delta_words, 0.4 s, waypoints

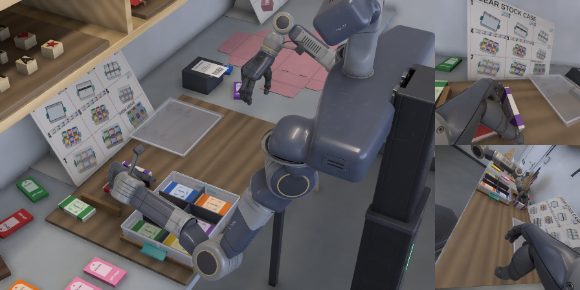R 125 1034 1570, 0 100 0, -76 0 -65, 64, tips 15 7 125, 23 86 126, 6 86 125, -10 40 66, -21 39 60. L -240 1139 1319, 39 63 67, 86 0 -50, 72, tips 15 12 123, 15 -106 123, 6 -43 75, -9 -41 66, -21 -39 60. Base. Camera 1188, 0 62 79, 100 0 0

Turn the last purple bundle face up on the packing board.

R close 1t500500500i500500500m500500501r500500500l500500500 L left 1 down 2 tipaway 0 close 18t500498500i500508502m500500499r500500500l500500499 B500500500
